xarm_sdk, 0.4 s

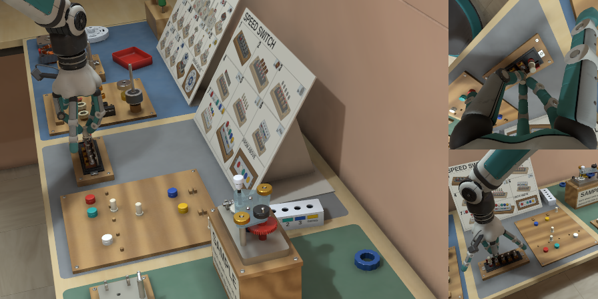R 512 457 882, 0 0 -100, 100 -9 0, 9, tips 0 -11 146, 107 -34 134, 7 10 147, -8 11 146, -102 -33 138. Camera 334 -1027 1642, 28 82 -50, 93 -35 -6
arm.set_servo_cartesian([511.7, 456.9, 881.8, 179.9, 0.1, 84.9])
arm.set_gripper_position(47)
arm.move_thumb(0.0, -11.4, 146.4)
arm.move_index(107.3, -34.4, 134.4)
arm.move_middle(7.2, 9.7, 146.8)
arm.move_ring(-8.2, 10.9, 146.3)
arm.move_little(-101.7, -32.8, 138.4)

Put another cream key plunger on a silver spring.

arm.set_servo_cartesian([510.6, 458.0, 874.1, 180.0, 0.2, 85.4])
arm.set_gripper_position(0)
arm.move_thumb(0.0, -7.4, 144.6)
arm.move_index(107.0, -34.2, 134.6)
arm.move_middle(4.7, 7.1, 144.9)
arm.move_ring(-6.2, 8.2, 145.3)
arm.move_little(-101.7, -32.7, 138.5)
